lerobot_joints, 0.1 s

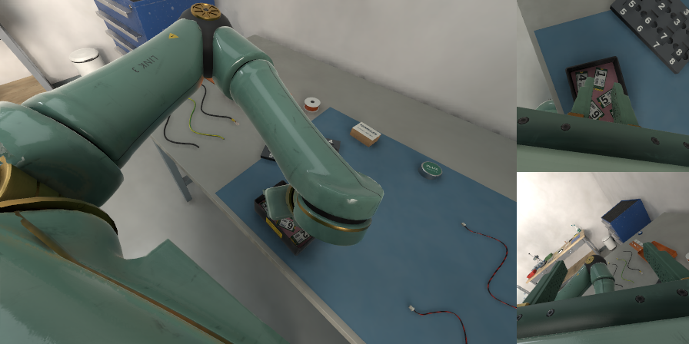R joints 90 26 -40 125 -128 64 35, 432 43 456, 34 94 -7, 86 -34 -39, 110. L joints 105 18 -104 133 -161 142 108, 378 131 82, 36 41 -84, 76 -66 0, 26. Torso joints 251. Camera 164 44 455, 49 36 -79, 59 -81 0
{"right_j1.pos": 90.1, "right_j2.pos": 25.9, "right_j3.pos": -40.3, "right_j4.pos": 125.5, "right_j5.pos": -128.3, "right_j6.pos": 63.8, "right_j7.pos": 35.0, "right_grip.pos": 100, "left_j1.pos": 105.1, "left_j2.pos": 18.1, "left_j3.pos": -104.1, "left_j4.pos": 133.2, "left_j5.pos": -161.3, "left_j6.pos": 142.5, "left_j7.pos": 107.8, "left_grip.pos": 24, "t1.pos": 251.0}

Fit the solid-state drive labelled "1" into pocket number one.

{"right_j1.pos": 90.0, "right_j2.pos": 25.9, "right_j3.pos": -40.3, "right_j4.pos": 125.4, "right_j5.pos": -128.3, "right_j6.pos": 63.8, "right_j7.pos": 34.9, "right_grip.pos": 100, "left_j1.pos": 106.0, "left_j2.pos": 18.4, "left_j3.pos": -105.7, "left_j4.pos": 132.9, "left_j5.pos": -160.1, "left_j6.pos": 140.4, "left_j7.pos": 108.8, "left_grip.pos": 24, "t1.pos": 251.0}
